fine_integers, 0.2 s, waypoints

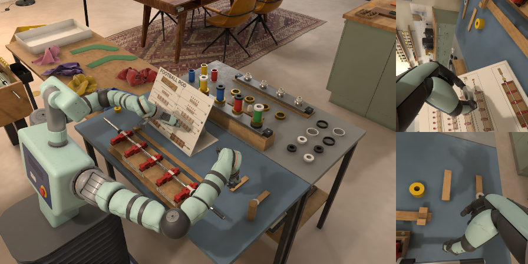R 491 -444 104, -26 45 -85, 75 -46 -47, 37, tips 12 5 105, 13 74 106, 5 37 62. L 554 -72 159, 56 27 -78, -43 90 0, 15, tips 14 -19 104, 13 -56 105, 5 -38 53. Base. Camera -176 -1000 1089, 53 56 -64, 73 -69 0
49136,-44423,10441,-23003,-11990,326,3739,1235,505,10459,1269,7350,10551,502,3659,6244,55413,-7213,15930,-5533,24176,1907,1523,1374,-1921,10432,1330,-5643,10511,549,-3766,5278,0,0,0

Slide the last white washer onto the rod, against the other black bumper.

50615,-45852,9480,-24392,-11578,1632,3745,1222,551,10458,1305,7378,10549,501,3663,6300,55373,-7186,15953,-5530,24176,1904,11,1497,-3014,10154,1486,-4575,10223,550,-3769,5269,1,-12,2
